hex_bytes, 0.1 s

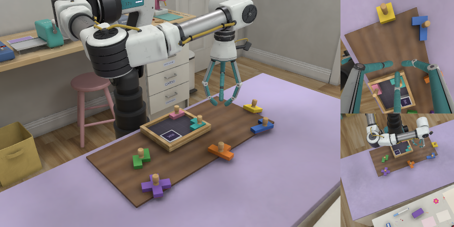R 144 496 913, -1 100 -2, -16 -2 -99, 26, tips 0 -20 200, 17 10 199, -17 10 199. Camera 590, -2 51 86, 100 4 0

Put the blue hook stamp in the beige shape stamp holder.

948817832800800800DB0800800800800800800800800800
